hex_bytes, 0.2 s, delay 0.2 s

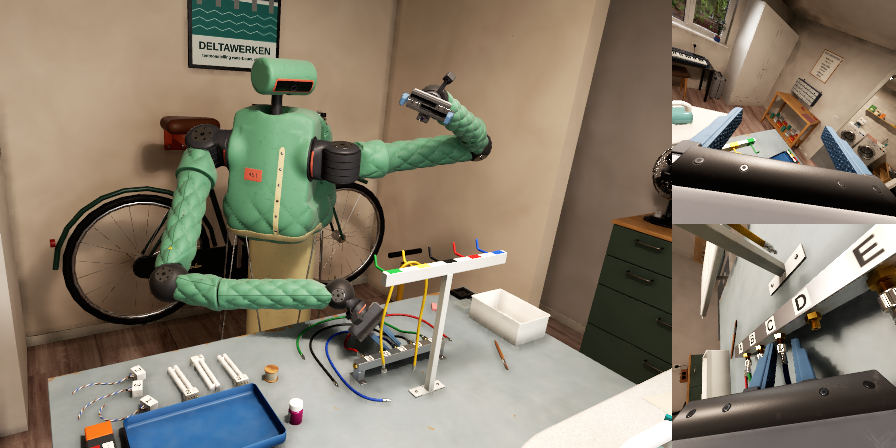R 219 741 1201, 77 57 -28, -64 67 -37, 22. L 233 97 1267, -27 7 -96, -93 -29 24, 110. Camera 784, 3 31 95, 100 -8 0

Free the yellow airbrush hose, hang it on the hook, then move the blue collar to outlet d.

8008038007E580C7E6ED18007FE8017FE7FF800000
